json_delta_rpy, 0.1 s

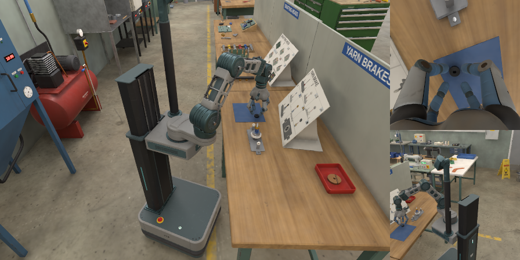R 402 353 53, 0 0 -100, -71 70 0, 46, tips 0 -32 157, 32 0 158, 0 33 158, -33 0 157. Base. Camera 561 -870 827, -34 72 -61, 92 40 -4

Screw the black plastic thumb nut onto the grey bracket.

{}
